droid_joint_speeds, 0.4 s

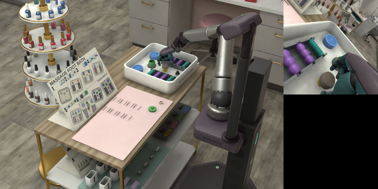R joints 66 35 37 91 16 39 -67, 530 -257 75, 0 0 -100, 95 30 0, 37, tips 15 11 125, 15 82 126, 6 43 74, -10 40 66, -22 39 59. Torso joints 548. Base. Camera -449 1700 1474, 41 -69 -60, -86 -51 0

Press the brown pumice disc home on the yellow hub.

[0.00, 0.00, 0.00, 0.00, 0.00, 0.00, 0.00, 0.68, 0.000, 0.009, 0.000, 0.000, -0.011, 0.000, 0.000, 0.000, 0.000, 0.000, 0.000, 0.000, 0.000, 0.000, 0.000, 0.000, 0.000, 0.000, 0.000]
